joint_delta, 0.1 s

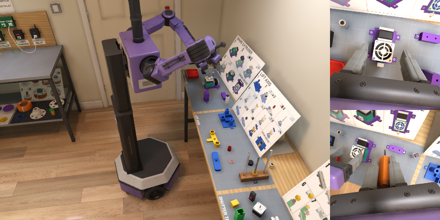R joints 139 38 47 120 79 58 44, 506 -115 234, 44 13 -89, 28 -96 0, 20. L joints 101 26 67 110 42 74 63, 517 21 115, 48 -10 -87, -20 -98 0, 66. Torso joints 754. Base. Camera -204 -1418 1119, 20 74 -64, 95 -30 -5

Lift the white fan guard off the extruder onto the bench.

R500500500500500500499480 L499500499498500499499497 B500500500
